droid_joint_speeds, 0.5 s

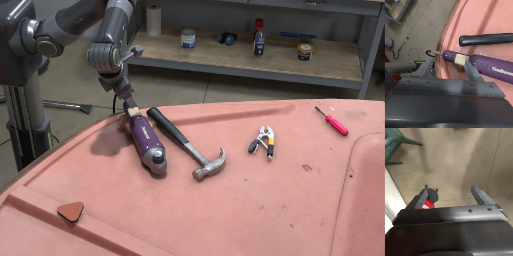R joints 49 11 68 14 -116 8, 641 -234 1126, 0 0 -100, 0 100 0, 110. L joints -13 131 93 124 -106 -54, 316 545 1416, -51 12 -85, 71 62 -34, 80. Torso joints 935. Camera 1607 913 2316, -79 -10 -61, -16 99 3

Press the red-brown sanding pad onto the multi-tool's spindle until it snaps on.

[0.00, 0.00, -0.01, 0.00, 0.01, 0.00, 0.00, 0.62, -0.50, -0.27, -0.38, 0.10, 0.69, 0.27, 0.000]
